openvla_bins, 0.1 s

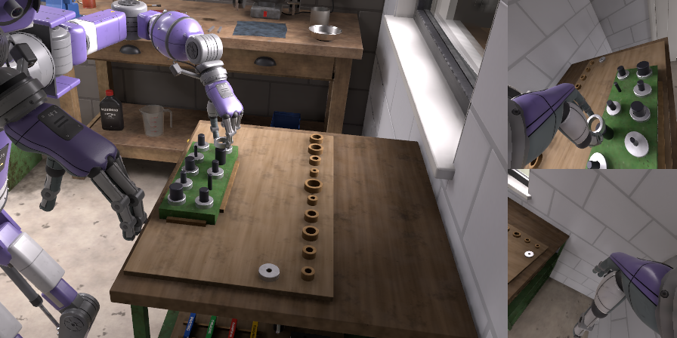R -193 50 611, -4 86 51, 97 15 -17, 96, tips 15 -12 123, 21 106 124, 4 106 125, -13 107 122. L -77 -73 1249, -5 86 51, -61 -43 67, 22, tips 15 -21 124, 14 -70 125, 6 -46 62, -11 -43 56. Base. Camera 690, 4 -86 -51

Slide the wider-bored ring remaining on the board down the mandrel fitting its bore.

128 128 128 128 128 128 255 128 128 128 128 128 128 128 128 128 128 128 128 127 131 130 128 128 128 17 128 128 128 128 128 128 128 128 128 128 128 128 128 128 128
